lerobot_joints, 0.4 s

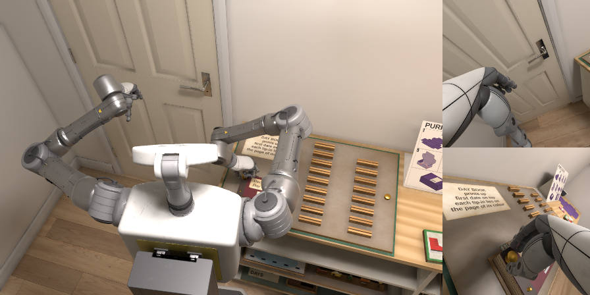R joints 83 27 -103 94 -111 93 -21, 518 -103 96, 0 1 -100, 34 -94 0, 30, tips 15 28 135, 26 74 136, 7 74 135, -11 44 71. L joints 40 69 -19 131 60 -94 55, 585 337 397, 0 0 -100, -100 0 0, 104, tips 9 10 133, 25 -112 135, 7 -113 135, -11 -113 131. Torso joints 822. Base. Camera -467 -243 1523, 61 14 -78, 15 -99 -6
{"right_j1.pos": 83.3, "right_j2.pos": 27.3, "right_j3.pos": -103.3, "right_j4.pos": 94.4, "right_j5.pos": -111.3, "right_j6.pos": 93.0, "right_j7.pos": -20.7, "right_grip.pos": 29, "right_thumb_x.pos": 14.8, "right_thumb_y.pos": 27.9, "right_thumb_z.pos": 134.6, "right_index_x.pos": 26.0, "right_index_y.pos": 73.9, "right_index_z.pos": 135.8, "right_middle_x.pos": 7.0, "right_middle_y.pos": 73.6, "right_middle_z.pos": 135.3, "right_ring_x.pos": -10.6, "right_ring_y.pos": 43.7, "right_ring_z.pos": 71.0, "left_j1.pos": 39.5, "left_j2.pos": 68.5, "left_j3.pos": -18.6, "left_j4.pos": 130.7, "left_j5.pos": 60.1, "left_j6.pos": -94.1, "left_j7.pos": 54.9, "left_grip.pos": 100, "left_thumb_x.pos": 8.8, "left_thumb_y.pos": 9.9, "left_thumb_z.pos": 133.1, "left_index_x.pos": 24.9, "left_index_y.pos": -112.5, "left_index_z.pos": 134.8, "left_middle_x.pos": 6.5, "left_middle_y.pos": -112.6, "left_middle_z.pos": 135.3, "left_ring_x.pos": -11.4, "left_ring_y.pos": -113.2, "left_ring_z.pos": 131.3, "t1.pos": 821.8, "forward.pos": 0.0, "left.pos": 0.0, "turn_left.pos": 0.0}

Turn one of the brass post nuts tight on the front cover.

{"right_j1.pos": 90.7, "right_j2.pos": 32.8, "right_j3.pos": -114.5, "right_j4.pos": 112.5, "right_j5.pos": -136.6, "right_j6.pos": 73.2, "right_j7.pos": -45.1, "right_grip.pos": 28, "right_thumb_x.pos": 15.2, "right_thumb_y.pos": 27.9, "right_thumb_z.pos": 134.7, "right_index_x.pos": 26.0, "right_index_y.pos": 73.8, "right_index_z.pos": 135.8, "right_middle_x.pos": 7.0, "right_middle_y.pos": 73.6, "right_middle_z.pos": 135.3, "right_ring_x.pos": -10.6, "right_ring_y.pos": 43.7, "right_ring_z.pos": 71.1, "left_j1.pos": 39.5, "left_j2.pos": 68.5, "left_j3.pos": -18.6, "left_j4.pos": 130.7, "left_j5.pos": 60.0, "left_j6.pos": -94.1, "left_j7.pos": 54.9, "left_grip.pos": 100, "left_thumb_x.pos": 8.8, "left_thumb_y.pos": 9.9, "left_thumb_z.pos": 133.1, "left_index_x.pos": 24.9, "left_index_y.pos": -112.5, "left_index_z.pos": 134.8, "left_middle_x.pos": 6.5, "left_middle_y.pos": -112.5, "left_middle_z.pos": 135.3, "left_ring_x.pos": -11.4, "left_ring_y.pos": -113.2, "left_ring_z.pos": 131.3, "t1.pos": 822.2, "forward.pos": 0.0, "left.pos": 0.1, "turn_left.pos": 0.0}
